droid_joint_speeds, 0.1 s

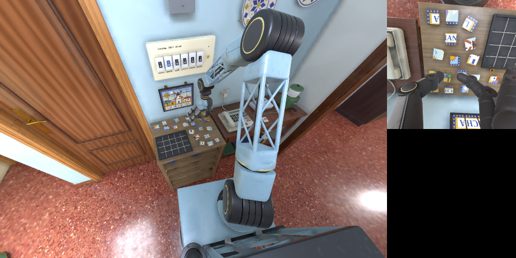R joints 18 36 22 107 -19 41 -84, 696 -18 168, -1 0 -100, -15 99 0, 29, tips 0 -29 176, 30 122 160, 0 23 178, -30 122 160. Torso joints 548. Camera 15 189 893, 61 -12 -78, -19 -98 0

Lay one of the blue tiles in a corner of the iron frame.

[-0.06, 0.06, -0.04, 0.05, -0.06, -0.14, 0.04, 0.96, 0.000, -0.012, 0.007, 0.000, 0.000, 0.000, 0.000, 0.042, 0.009, 0.000, 0.000, 0.000, 0.000]
